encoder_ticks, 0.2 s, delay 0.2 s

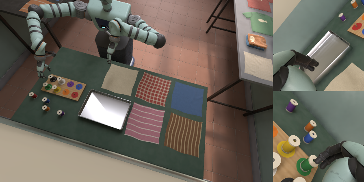R joints 109 72 -89 88 -120 64 -149, 679 -275 891, 0 1 -100, 100 -1 0, 49, tips 12 8 105, 18 70 105, 3 70 105. L joints 106 74 -50 128 122 -120 117, 481 156 1017, 0 0 -100, -100 0 0, 81, tips 13 10 103, 18 -89 104, 3 -89 105. Torso joints 118. Base. Camera 1019 422 1754, -42 -4 -91, -26 96 8
3287,2871,1034,3052,681,2779,350,49,12,8,105,18,70,105,3,70,105,3257,2895,1474,3501,3435,684,3382,81,13,10,103,18,-89,104,3,-89,105,118,0,0,2048

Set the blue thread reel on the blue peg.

3287,2876,1035,3058,680,2779,351,49,12,9,105,18,70,105,3,70,105,3264,2894,1471,3503,3440,681,3389,81,13,10,103,18,-89,104,3,-89,105,118,66,50,2049
